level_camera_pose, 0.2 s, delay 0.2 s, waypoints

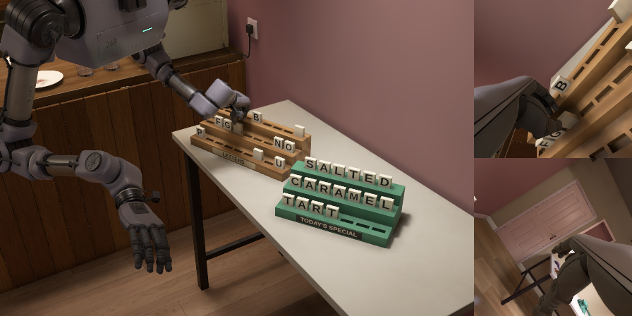R -211 751 818, 1 79 -61, 61 -49 -62, 96, tips 15 -12 123, 26 105 124, 5 106 125, -16 106 122, -40 102 103. L -29 840 1653, -15 92 36, -63 19 -75, 16, tips 15 -32 125, 22 -62 125, 5 -62 125, -11 -40 66, -27 -38 59. Base. Camera 965, -2 52 86, 100 4 0
R447688455501579439561451438096t500500500i500500500m500500500r500500500l500500500 L493710663485592536437519425016t500500500i500500500m500500500r500500500l500500500 B500500500

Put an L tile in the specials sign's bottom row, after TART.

R447688455502579439561451438096 L492710664485592536437519425015m500501500
